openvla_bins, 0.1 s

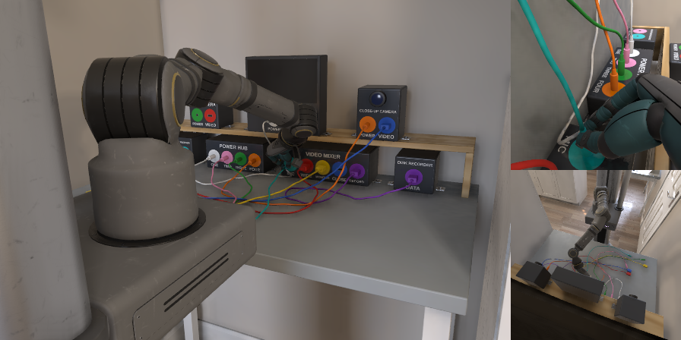R 82 -13 1177, 37 54 76, -86 -11 49, 0, tips 13 32 105, 14 47 106, 5 37 55. Base. Camera 363, -3 -96 -28

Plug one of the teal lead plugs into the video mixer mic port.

128 127 128 128 128 128 36 128 123 128 128 133 128 128 129 128 128 128 128
